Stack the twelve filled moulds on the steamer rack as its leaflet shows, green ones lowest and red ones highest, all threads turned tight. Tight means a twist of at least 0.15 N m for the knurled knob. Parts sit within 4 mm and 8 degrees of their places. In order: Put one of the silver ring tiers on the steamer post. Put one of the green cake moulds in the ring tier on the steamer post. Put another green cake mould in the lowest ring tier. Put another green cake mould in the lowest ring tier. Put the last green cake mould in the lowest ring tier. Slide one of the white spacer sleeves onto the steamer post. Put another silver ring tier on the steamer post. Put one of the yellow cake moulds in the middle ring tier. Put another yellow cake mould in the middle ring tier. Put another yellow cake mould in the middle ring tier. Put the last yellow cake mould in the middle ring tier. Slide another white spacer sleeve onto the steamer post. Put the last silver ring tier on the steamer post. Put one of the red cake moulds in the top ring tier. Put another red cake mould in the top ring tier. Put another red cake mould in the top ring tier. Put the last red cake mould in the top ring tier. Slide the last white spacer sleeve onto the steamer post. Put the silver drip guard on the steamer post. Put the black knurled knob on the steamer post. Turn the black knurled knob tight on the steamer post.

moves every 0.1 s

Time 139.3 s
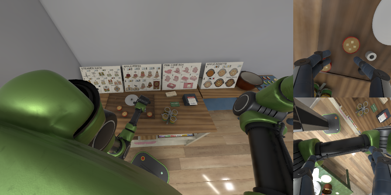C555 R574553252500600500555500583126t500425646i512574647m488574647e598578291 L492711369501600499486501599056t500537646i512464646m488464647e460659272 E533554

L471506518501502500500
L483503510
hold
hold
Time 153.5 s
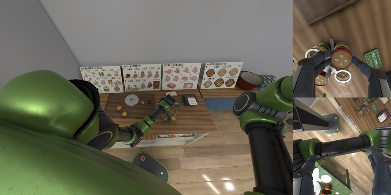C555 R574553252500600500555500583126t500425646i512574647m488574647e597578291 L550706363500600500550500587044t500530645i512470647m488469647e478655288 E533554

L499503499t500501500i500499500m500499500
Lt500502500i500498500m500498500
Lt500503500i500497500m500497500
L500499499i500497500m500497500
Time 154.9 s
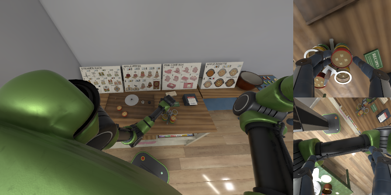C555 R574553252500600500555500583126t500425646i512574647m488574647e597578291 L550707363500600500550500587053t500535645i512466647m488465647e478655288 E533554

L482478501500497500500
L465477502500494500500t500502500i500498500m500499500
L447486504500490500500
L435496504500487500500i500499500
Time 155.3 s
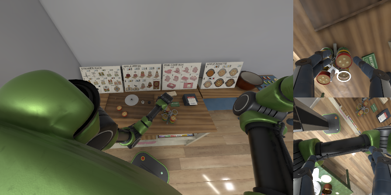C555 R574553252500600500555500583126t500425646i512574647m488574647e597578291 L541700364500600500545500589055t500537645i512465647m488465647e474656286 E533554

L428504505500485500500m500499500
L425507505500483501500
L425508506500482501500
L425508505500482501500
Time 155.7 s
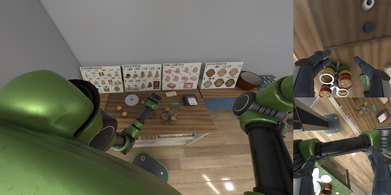C555 R574553252500600500555500583126t500425646i512574647m488574647e598578291 L521701366500600500531500595056t500537645i512464647m488464647e465658278 E533554

L426508505500481501500
L425508505500480501500
L425509505500479501500
L425509505500479501500
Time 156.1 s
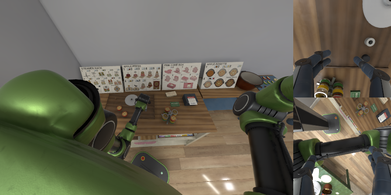C555 R574553252500600500555500583126t500425646i512574647m488574647e597578291 L494704369500600500507500600056t500537645i512464647m488464647e460659272 E533554

L426509505500479500500
L426508505500479500500
L425508506500478501500
L425508506500478501500
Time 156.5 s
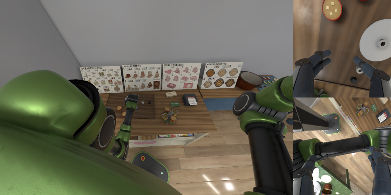C555 R574553252500600500555500583126t500425646i512574647m488574647e598578291 L470707371501600499483501599056t500537645i512464647m488464647e459659269 E533554

L425509506500478501500
L426509505501479501500
L428508505501479501500
L432507505500481501500
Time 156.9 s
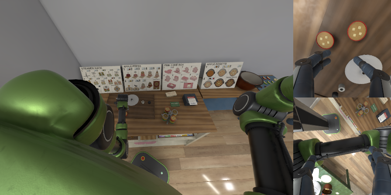C555 R574553252500600500555500583126t500425646i512574647m488574647e598578291 L449710373501600500462501593056t500537645i512464647m488464647e459659271 E533554

L445506504500485501500
L460504503500489501500
L478502502
hold
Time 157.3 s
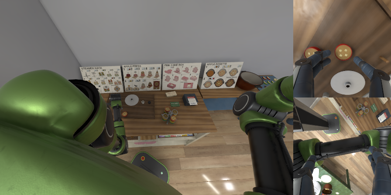C555 R574553252500600500555500583126t500425646i512574647m488574647e598578290 L431712374501600500447501585056t500537645i512464647m488464647e459659275 E533554

L496499500
L499499499
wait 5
L501499499
hold
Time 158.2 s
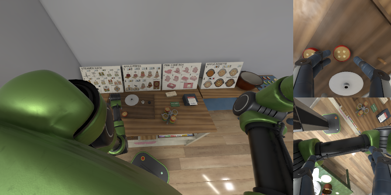C555 R574553252500600500555500583126t500425646i512574647m488574647e598578291 L430712375500600500446500584056t500537645i512464647m488464647e458659276 E533554

hold
hold
L500503498
L499507498
L499514498
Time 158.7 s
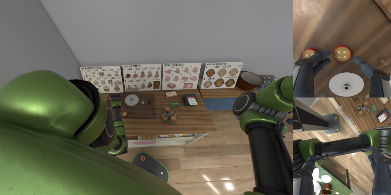C555 R574553252500600500555500583126t500425646i512574647m488574647e598578291 L430714374500600500446501584056t500537645i512464647m488464647e458659275 E533554

L499518499501499501500
L499517499
L500514499
L500508499500500500500
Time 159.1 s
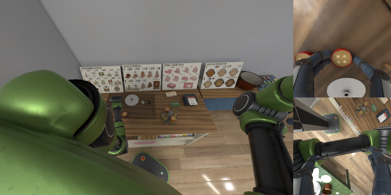C555 R574553252500600500555500583126t500425646i512574647m488574647e598578291 L430719375500600500446500584056t500537645i512464647m488464647e458659275 E533554

hold
L500500499
Lt500496500i500504500m500504500
Lt500492500i500507500m500507500
Lt500496499i500503499m500503499
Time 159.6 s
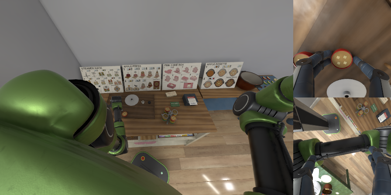C555 R574553252500600500555500583126t500425646i512574647m488574647e598578291 L430720374500600500446500584050t500534646i512467647m488467647e458659275 E533554

Lt500498500i500503500m500503500
Li500505500m500501500
Lm500500501
Lt500499500i500501500m500501500
Lt500493499i500503499m500505499
Lt500488497i500507498m500509498
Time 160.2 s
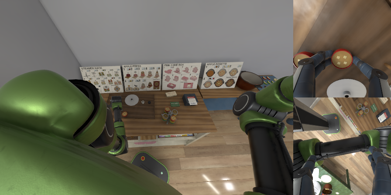C555 R574553252500600500555500583126t500425646i512574647m488574647e598578291 L430720374500600500446500584046t500532645i512470647m488470647e458659275 E533554

Lt500486497i500510498m500510498
L500498499i500510498
L500491499t500487497i500511498m500511498
L503483499
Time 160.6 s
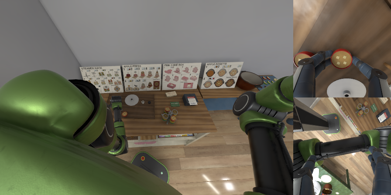C555 R574553252500600500555500583126t500425646i512574647m488574647e598578291 L430719374500600500446500584043t500530645i512470647m488470647e458659275 E533554

L517475497i500511497
L534470494500501500500
L553472492
L565477490500502500500
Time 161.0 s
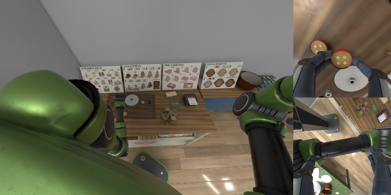C555 R574553252500600500555500583126t500425646i512574647m488574647e598578291 L441710373500600500447500584043t500530645i512471646m488470647e459659272 E533554

L571482490500502500500
L573484490500503500500
L573485490500503499500
L574485490499503499500
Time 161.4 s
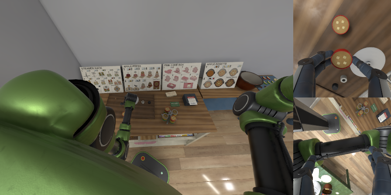C555 R574553252500600500555500583126t500425646i512574647m488574647e597578291 L461706370499600501449499586043t500530645i512471646m488470647e459659270 E533554

L574485490499503499500
L574485490500504499500
L574485490
L574485490500503499500
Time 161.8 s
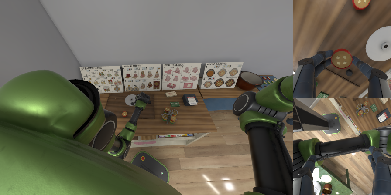C555 R574553252500600500555500583126t500425646i512574647m488574647e597578291 L488700367499600501452499588043t500530645i512471646m488470647e460659273 E533554

L574485490
L574485490499502499500
L574485490
L574485490
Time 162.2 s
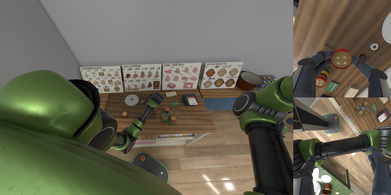C555 R574553252500600500555500583126t500425646i512574647m488574647e597578291 L509696364499600501454499589043t500530645i512471646m488470647e467658280 E533554

L574485490
L573484490
L573484489500498500500
L573485489500497500500
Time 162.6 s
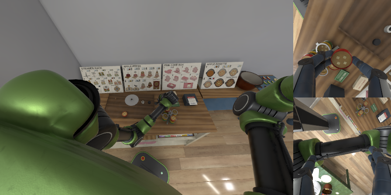C555 R574553252500600500555500583126t500425646i512574647m488574647e597578291 L533692361499600500454499589043t500530645i512471646m488470647e479655288 E533554

L574490490500496500500
L573496490500496499500
L565511491500496499500
L554524492500496499500
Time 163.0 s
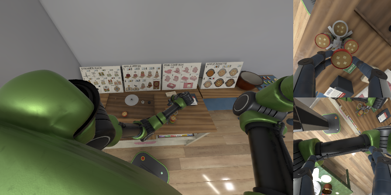C555 R574553252500600500555500583126t500425646i512574647m488574647e597578291 L559692357499600501449499586043t500530645i512471646m488470647e495648294 E533554

L535530494
L519527496
L507517498
L501508499
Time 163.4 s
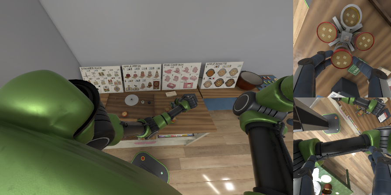C555 R574553252500600500555500583126t500425646i512574647m488574647e597578291 L566700356499600500448499585043t500530645i512471646m488470647e501645296 E533554

hold
hold
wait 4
L498499500
hold
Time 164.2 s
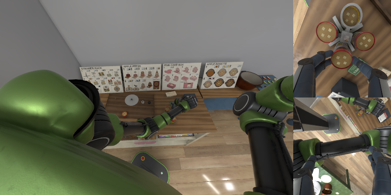C555 R574553252500600500555500583126t500425646i512574647m488574647e597578291 L566700356500600500448499585043t500530645i512471646m488470647e501645296 E533554

hold
hold
L499503499
L500506499
L500512499
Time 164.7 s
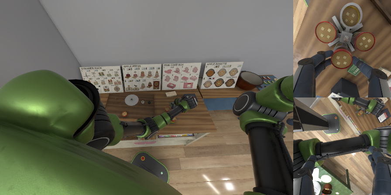C555 R574553252500600500555500583126t500425646i512574647m488574647e597578291 L566701356500600500448499585043t500530645i512471646m488470647e501645296 E533554

L500515499
L500515499
L500511500t500490498i500508498m500508498
L499506500t500497500i500503500m500503500
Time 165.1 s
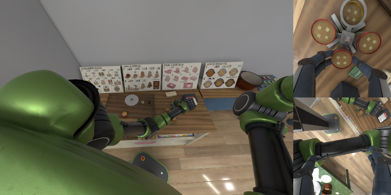C555 R574553252500600500555500583126t500425646i512574647m488574647e597578291 L566706356499600500448499585043t500530645i512471646m488470647e502645296 E533554

Lt500501500i500499500m500499500
Lt500502500i500498500m500498500
Lt500503500i500497500m500497500
Li500497500m500497500
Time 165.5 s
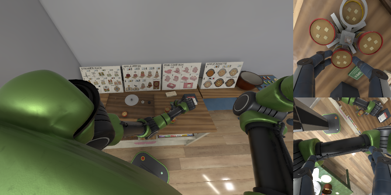C555 R574553252500600500555500583126t500425646i512574647m488574647e597578291 L566707357500600500448499585048t500533645i512468647m488468647e502645296 E533554

hold
Lt500501500i500498500
Lt500501500
Lt500501500
Lt500501500
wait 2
L499492499
L498483499
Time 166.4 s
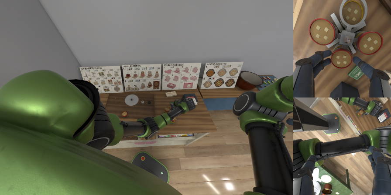C555 R574553252500600500555500583126t500425646i512574647m488574647e597578291 L566706357500600500448499585052t500535645i512466647m488466647e502645296 E533554

L492469498
L481459496499501500500
L464460493499502500500
L447469490499503500500t500502500i500498500m500498500
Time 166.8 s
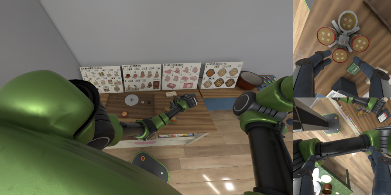C555 R574553252500600500555500583126t500425646i512574647m488574647e597578291 L562695356500600500448500586052t500535645i512466647m488466647e497647294 E533554

L435483488500503500500
L428494489
L427504490
L427509491
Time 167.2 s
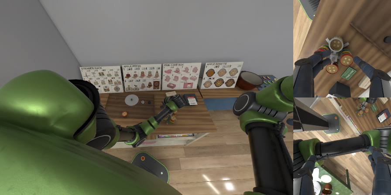C555 R574553252500600500555500583126t500425646i512574647m488574647e597578291 L540692353501600500451500587056t500537645i512464647m488464647e481655287 E533554

L428513493
L428514494500499500500
L428515495500497500500
L428515496500495501500
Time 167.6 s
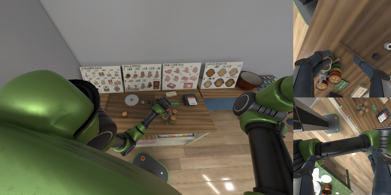C555 R574553252500600500555500583126t500425646i512574647m488574647e597578291 L520696351501600500450501587056t500537645i512464647m488464647e465659276 E533554

L428515498500494501500
L429515500500493501500
L429515501500491500500
L429516502501490500500
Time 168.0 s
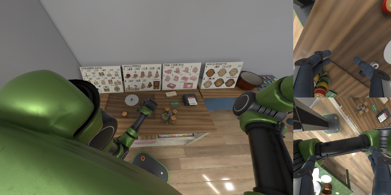C555 R574553252500600500555500583126t500425646i512574647m488574647e598578291 L494701352501600499443501582056t500537645i512464647m488464647e457659266 E533554

L429516504501489501500
L428516505501489501500
L428515507500488501500
L429515508500488501500
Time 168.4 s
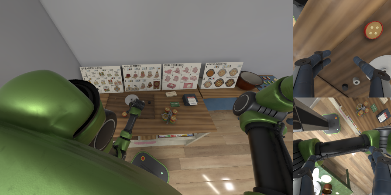C555 R574553252500600500555500583126t500425646i512574647m488574647e598578291 L471707354501600499434501575056t500537645i512464647m488464647e456658259 E533554

L432514509501489501500
L437513509501490501500
L449510508501492501500
L463507506500494501500
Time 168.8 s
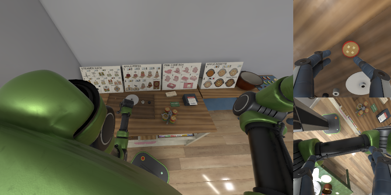C555 R574553252500600500555500583126t500425646i512574647m488574647e598578291 L450711357501600499425501567056t500537645i512464647m488464647e459658259 E533554

L479504504
hold
hold
hold
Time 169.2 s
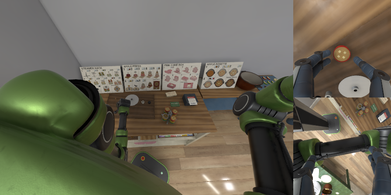C555 R574553252500600500555500583126t500425646i512574647m488574647e598578291 L445712358501600499424501564056t500537645i512464647m488464647e460658260 E533554

hold
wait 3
L501500499
hold
hold
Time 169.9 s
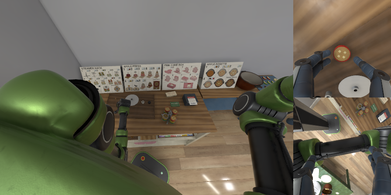C555 R574553252500600500555500583126t500425646i512574647m488574647e598578291 L446712358500600499424501564056t500537645i512464647m488464647e460658260 E533554

hold
L500503499501500500500
L500507499
L499514499
L499518499
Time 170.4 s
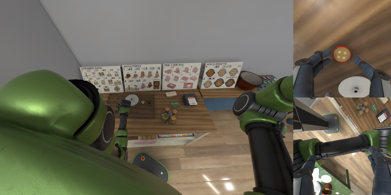C555 R574553252500600500555500583126t500425646i512574647m488574647e598578291 L446714358500600500424500564056t500537645i512464647m488464647e460658260 E533554

L499517499
L500513499
L500508499
hold
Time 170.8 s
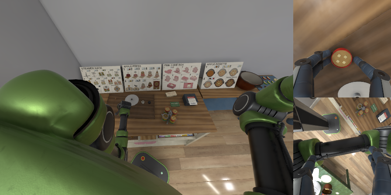C555 R574553252500600500555500583126t500425646i512574647m488574647e598578291 L446719358500600500424500564056t500537645i512464647m488464647e460658260 E533554

hold
Lt500496500i500504500m500504500
Lt500492500i500507500m500507500
Lt500496500i500503500m500503500
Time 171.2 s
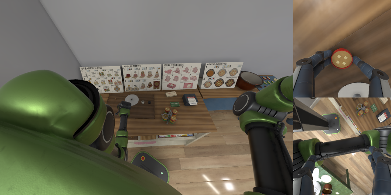C555 R574553252500600500555500583126t500425646i512574647m488574647e598578291 L445720358500600500424500564047t500532645i512468647m488468647e460658260 E533554

Lt500498500i500503500m500503500
Lt500499500i500501500
Lt500494499i500505499m500505499
Lt500489497i500508498m500509498
Lt500486497i500510498m500511498
L500498499i500510498
L500492499i500511498m500511498
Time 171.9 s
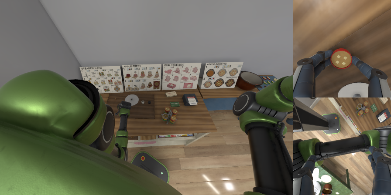C555 R574553252500600500555500583126t500425646i512574647m488574647e598578291 L446720358500600500424500564043t500530645i512470646m488470647e460658260 E533554

L502485499t500488497
L514477498500502500500
L529472496500505500500
L546474494500508500500
